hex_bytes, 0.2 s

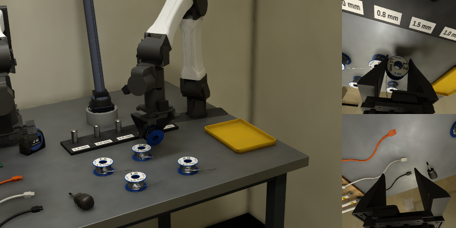R -390 568 1224, 6 100 1, 95 -6 30, 75. L -77 645 1495, 2 100 -8, 85 2 53, 53. Camera 688, -1 37 93, 100 2 0

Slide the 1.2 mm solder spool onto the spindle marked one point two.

8008008008008008000007D48797FE7E69C37C06C3
